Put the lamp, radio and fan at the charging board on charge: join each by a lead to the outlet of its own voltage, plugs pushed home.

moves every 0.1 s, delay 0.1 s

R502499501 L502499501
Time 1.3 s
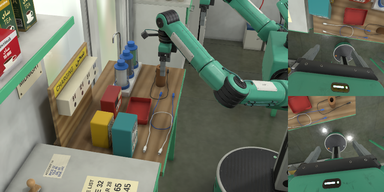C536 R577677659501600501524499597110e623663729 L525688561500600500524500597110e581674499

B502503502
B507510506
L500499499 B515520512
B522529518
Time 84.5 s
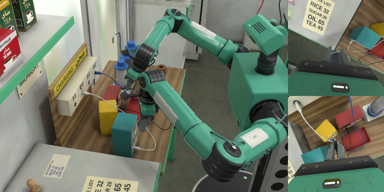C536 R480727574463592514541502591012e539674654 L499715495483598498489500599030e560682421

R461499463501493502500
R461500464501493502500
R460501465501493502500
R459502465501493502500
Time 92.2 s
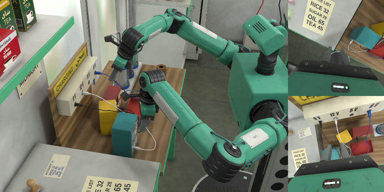C536 R466701559457590508521501598029e536666634 L499715495483599498489500599030e561682421

hold
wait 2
R501499502
hold
hold
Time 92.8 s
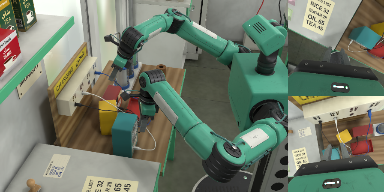C536 R466701559458590507521502598029e536666635 L499715494483599498489500599030e561682421

hold
hold
hold
hold
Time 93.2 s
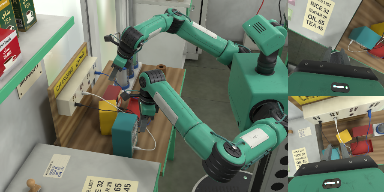C536 R466701559458590507521502598029e536666635 L499715494483599498489500599030e561682421

hold
hold
hold
hold
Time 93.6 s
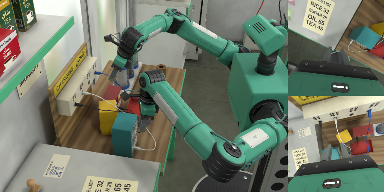C536 R466701559458590507521502598029e536666635 L499715494483599498489500599030e561682421

done
